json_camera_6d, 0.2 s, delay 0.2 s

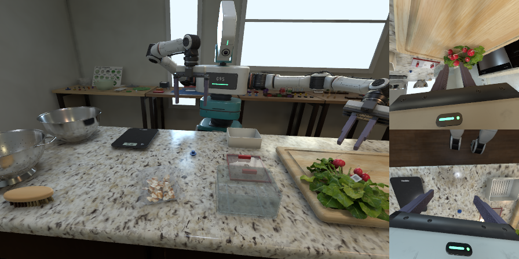R -18 -132 860, -2 93 37, 97 11 -23, 128. L 521 46 607, -63 75 -19, 61 33 -73, 34. Base. Camera 391, 2 -93 -38
{"right": {"position": [-0.018, -0.132, 0.860], "rotation": [0.258, -0.358, 0.897, 0.966, 0.114, -0.233], "gripper": 0.128}, "left": {"position": [0.521, 0.046, 0.607], "rotation": [0.484, 0.572, 0.663, 0.605, 0.329, -0.725], "gripper": 0.034}, "base": [0.000, 0.000, 0.000]}

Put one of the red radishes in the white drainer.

{"right": {"position": [-0.018, -0.132, 0.860], "rotation": [0.258, -0.359, 0.897, 0.966, 0.114, -0.232], "gripper": 0.128}, "left": {"position": [0.518, 0.080, 0.607], "rotation": [0.476, 0.598, 0.645, 0.598, 0.317, -0.736], "gripper": 0.034}, "base": [0.000, 0.000, 0.000]}
